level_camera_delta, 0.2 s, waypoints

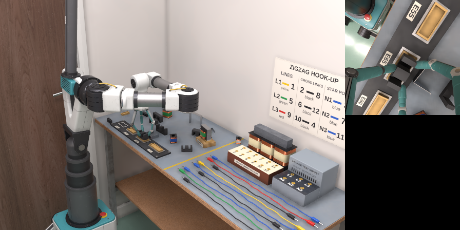R -156 992 1932, 3 100 2, 79 -3 61, 42, tips 0 -19 200, 27 16 200, -28 16 199. Base. Camera 1837, 0 42 91, 100 0 0

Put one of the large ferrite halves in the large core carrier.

R502502500499501504485t500509498i498493499m502494499
